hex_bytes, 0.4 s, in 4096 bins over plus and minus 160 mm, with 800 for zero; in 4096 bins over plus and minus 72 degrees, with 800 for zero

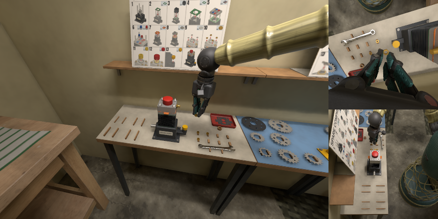R 165 342 482, 0 100 1, -75 -1 66, 12. Camera 508, 0 57 82, 100 0 0

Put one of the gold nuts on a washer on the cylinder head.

8EAB6B4ED7FD8075CEFFF
